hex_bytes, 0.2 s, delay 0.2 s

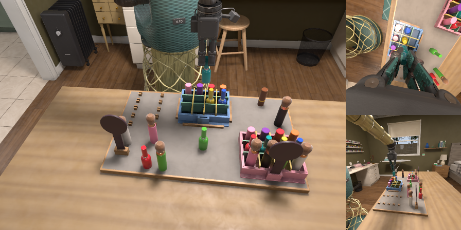R 85 437 656, 1 100 0, -14 0 -99, 12. Camera 679, -3 72 69, 100 5 0

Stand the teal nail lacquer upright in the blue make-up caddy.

7DC80894F800800800EA8
